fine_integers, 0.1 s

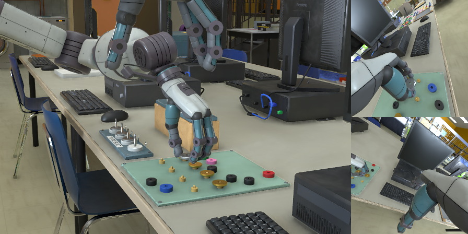R 585 -421 341, 0 0 -100, 100 0 0, 119, tips 21 -14 152, 30 130 154, 6 130 155. L 705 -90 84, 1 1 -100, -65 76 0, 31, tips 21 -31 153, 34 -83 155, 9 -82 154. Base. Camera 459 -1159 428, 19 95 -23, 98 -20 1
58536,-42101,34150,-22204,-22195,-19,11900,2128,-1355,15192,2994,12957,15361,574,13025,15452,70534,-9024,8432,-10758,29410,28,3083,2105,-3096,15334,3395,-8282,15451,875,-8156,15449,0,0,0

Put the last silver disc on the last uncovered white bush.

58509,-41984,34206,-22217,-22200,17,11900,2125,-1353,15192,2996,12954,15362,572,13023,15453,68928,-3529,9169,-10761,29454,35,1623,2176,-3796,15201,3344,-7918,15377,867,-7848,15360,-4,19,0
